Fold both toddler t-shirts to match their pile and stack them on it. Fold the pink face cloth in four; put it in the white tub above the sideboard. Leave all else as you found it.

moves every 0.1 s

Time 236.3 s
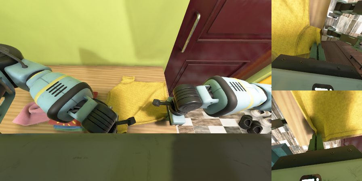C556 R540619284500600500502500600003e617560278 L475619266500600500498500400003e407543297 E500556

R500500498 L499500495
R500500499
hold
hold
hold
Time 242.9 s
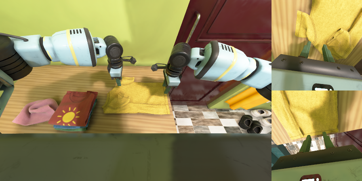C556 R541607324500600499502501600040e609551286 L476607337500600500498500400040e411537298 E500556

R501499521 L499497518
R501498523e490495507 L499496519
R501498522 L499497518
R501498519 L498497516
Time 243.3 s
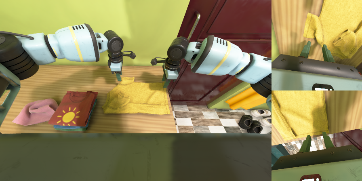C556 R541607333500600499502501600040e605550289 L475606344500600500498500400040e414538299 E500556

R501499515 L498498513
R500499509 L500499508
hold
hold
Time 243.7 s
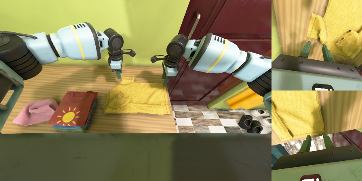C556 R541606336500600499502501600040e603550290 L475605347500600500497500400040e416538299 E500556

R500500500
R500501501 L500500501500500500497
R501503505 L502503505500500500497
R501506510 L504506510e512500503
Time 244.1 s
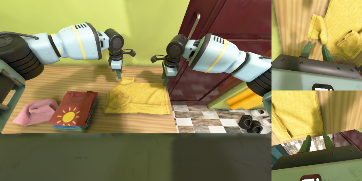C556 R541607338500600500502500600040e603550290 L476606349500600500498500400037e417539300 E500556

R500509513 L506509513e516504504
R500511513 L506511514
R500513511 L506515512
R500514508 L504516509
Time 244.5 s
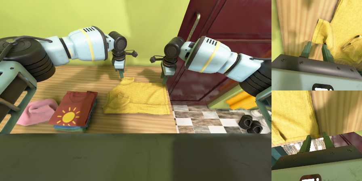C556 R541612343500600499502501600040e600552292 L478612354500600499497499400037e424542301 E500556

R500516504 L503518506
R500516502 L502518503
R500515501 L502516501
R500513500 L500514501
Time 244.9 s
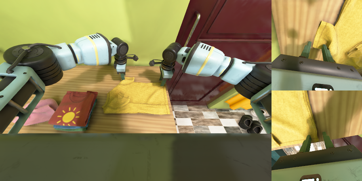C556 R541619343500600499502501600040e599556292 L479619355500600500497500400037e427546301 E500556

R500508500 L500508501
R500502500 L500503500
hold
hold
hold
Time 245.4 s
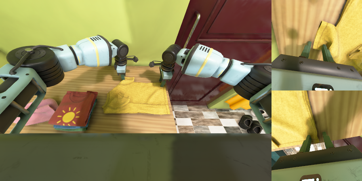C556 R541620343500600499502501600040e598557292 L479620355500600500497500400037e427548301 E500556

R500501500 L500501500
R500502500 L500502500
R500503500 L500502500
R500503500 L500502500
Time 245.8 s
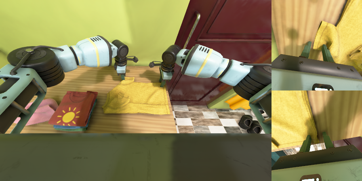C556 R541621343500600500502500600040e598557292 L479621355500600500498500400037e427548301 E500556

R500502500
L500501500
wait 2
R500501500500500500486 L500501500500500500489
hold
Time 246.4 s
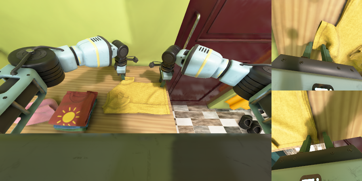C556 R541621343500600499502501600033e598557292 L479621355500600500498500400026e427548301 E500556

hold
hold
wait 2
R500501501501500500489 L500501501500500500490
hold
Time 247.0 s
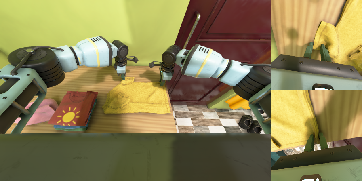C556 R541621343500600500502500600015e598557292 L479621355500600500498500400023e427548301 E500556

hold
L500501500501500500497
hold
hold
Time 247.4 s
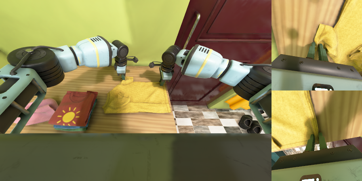C556 R541621344500600500502500600015e598557292 L479621355500600500497500400013e427548301 E500556

hold
hold
R500501500500500500485 L500501501500500500487
hold
hold
